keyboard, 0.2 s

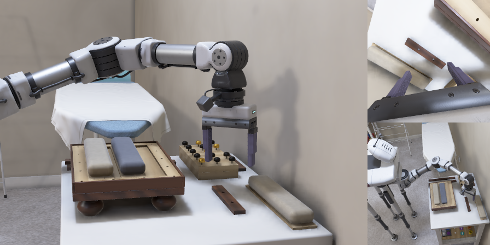R 108 292 1027, 5 100 -2, -88 5 47, 91. Base. Camera 384, 0 20 98, 100 -2 0

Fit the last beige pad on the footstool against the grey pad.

> d13 f6 w2 q9
